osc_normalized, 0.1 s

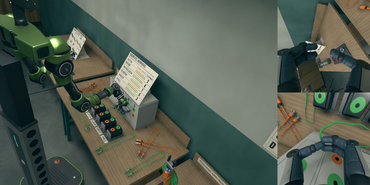R 557 -369 151, 2 -29 -96, 2 96 -29, 0, tips 0 -6 128, 12 4 130, -12 4 130. L 661 403 335, 83 25 -49, -48 -10 -87, 30, tips 0 24 130, 12 -22 130, -12 -22 130. Base. Camera -526 -1141 1359, 69 42 -59, 59 -80 11

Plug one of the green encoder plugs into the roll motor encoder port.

[0.023, 0.074, 0.117, -0.058, -0.023, 0.020, 1.00, 0.000, 0.000, 0.000, 0.000, 0.000, 0.000, 0.000, 0.000, 0.000, 0.000, 0.000, 0.000, 0.000, 0.000, 0.000, 0.53, 0.000, 0.000, 0.000, 0.000, 0.000, 0.000, 0.000, 0.000, 0.000, 0.000, 0.000, 0.000]
